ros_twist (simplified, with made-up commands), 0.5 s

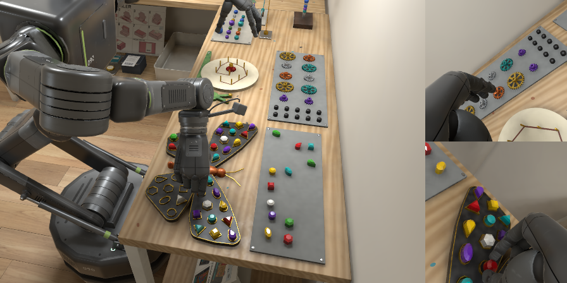R 450 -271 814, 0 0 -100, 20 -98 0, 5, tips 15 33 124, 16 60 126, 7 45 66, -10 42 59, -22 41 54. L 448 231 961, 0 0 -100, -100 0 0, 96, tips 15 12 123, 21 -106 124, 4 -106 125, -13 -107 122, -28 -104 102. Base. Camera 583 -776 1467, -15 71 -69, 98 20 0

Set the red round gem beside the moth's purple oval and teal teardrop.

right_twist: {linear: {x: 0.000, y: 0.001, z: -0.014}, angular: {x: 0.00, y: 0.00, z: -0.05}}
right_gripper: {position: 0.000}
right_thumb: {thumb_x: 0.000, thumb_y: 0.000, thumb_z: 0.000}
right_index: {index_x: 0.000, index_y: 0.000, index_z: 0.000}
right_middle: {middle_x: 0.000, middle_y: 0.000, middle_z: 0.000}
right_ring: {ring_x: 0.000, ring_y: 0.000, ring_z: 0.000}
right_little: {little_x: 0.000, little_y: 0.000, little_z: 0.000}
left_twist: {linear: {x: 0.000, y: 0.000, z: 0.000}, angular: {x: 0.00, y: 0.00, z: 0.00}}
left_gripper: {position: 0.096}
left_thumb: {thumb_x: 0.000, thumb_y: 0.000, thumb_z: 0.000}
left_index: {index_x: 0.000, index_y: 0.000, index_z: 0.000}
left_middle: {middle_x: 0.000, middle_y: 0.000, middle_z: 0.000}
left_ring: {ring_x: 0.000, ring_y: 0.000, ring_z: 0.000}
left_little: {little_x: 0.000, little_y: 0.000, little_z: 0.000}
cmd_vel: {linear: {x: 0.000, y: 0.000}, angular: {z: 0.000}}
